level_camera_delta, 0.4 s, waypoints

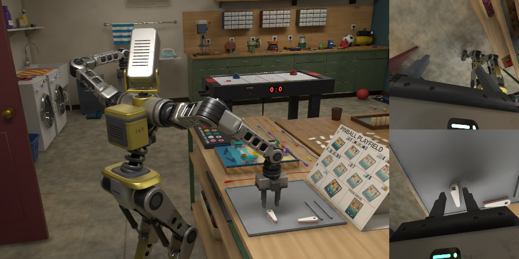R 269 686 1121, 0 100 0, 99 0 17, 40. L -414 389 1955, 0 100 0, 76 0 -66, 110. Base. Camera 748, -1 32 95, 100 3 0

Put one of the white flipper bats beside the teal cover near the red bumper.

R499537502499501501500 L500500500 B500500500
